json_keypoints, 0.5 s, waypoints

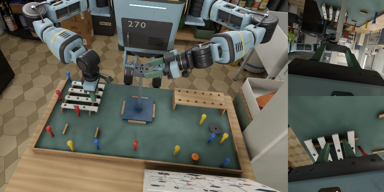R 459 -207 918, -2 0 -100, 100 1 -2, 40. L 469 32 1118, 1 -91 -41, 100 1 0, 57. Base. Camera 1061 30 1630, -66 -1 -75, -8 99 7
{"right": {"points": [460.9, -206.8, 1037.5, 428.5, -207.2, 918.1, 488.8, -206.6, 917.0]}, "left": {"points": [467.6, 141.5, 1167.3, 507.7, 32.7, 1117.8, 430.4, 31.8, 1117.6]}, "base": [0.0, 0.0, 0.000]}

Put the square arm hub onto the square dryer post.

{"right": {"points": [460.9, -206.9, 1037.7, 428.8, -207.4, 918.2, 489.1, -206.7, 917.2]}, "left": {"points": [466.6, 141.5, 1155.2, 501.2, 32.9, 1105.8, 436.8, 31.6, 1105.6]}, "base": [0.1, 0.3, 0.000]}
